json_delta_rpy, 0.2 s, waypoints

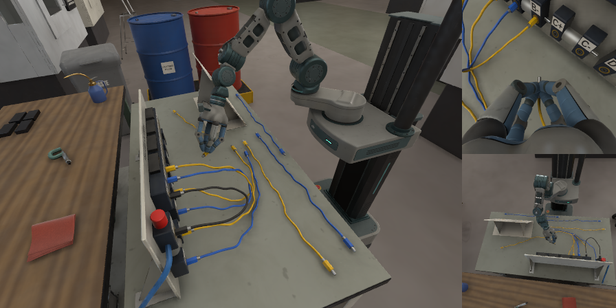R 624 -14 109, 43 42 -80, 8 -90 -43, 1, tips 0 -6 158, 10 0 159, 0 14 160, -13 0 160. Base. Camera 693 653 632, -18 -74 -65, -96 28 -6

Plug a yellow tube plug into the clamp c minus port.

{"arm": {"position": {"x": 20.5, "y": -0.4, "z": 1.8}, "rotation": {"roll": -0.3, "pitch": 0.0, "yaw": -10.0}, "grip": 0.00, "thumb": {"thumb_x": 0.0, "thumb_y": 27.7, "thumb_z": -19.2}, "index": {"index_x": -40.6, "index_y": 0.0, "index_z": -32.7}, "middle": {"middle_x": 0.0, "middle_y": -42.8, "middle_z": -33.8}, "ring": {"ring_x": 43.2, "ring_y": 0.0, "ring_z": -34.2}}}
